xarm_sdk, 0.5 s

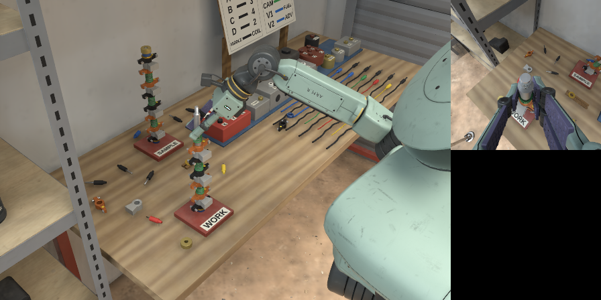R 773 -37 1015, 41 50 -76, 76 -65 0, 21. Base. Camera -7 503 1674, 62 -50 -61, -63 -78 0
arm.set_servo_cartesian([772.9, -36.9, 1014.5, -179.7, -40.2, 49.6])
arm.set_gripper_position(151)
base.move(0.0, 0.0, 0.0)

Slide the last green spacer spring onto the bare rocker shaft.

arm.set_servo_cartesian([772.4, -36.9, 1004.3, -179.7, -40.1, 49.7])
arm.set_gripper_position(130)
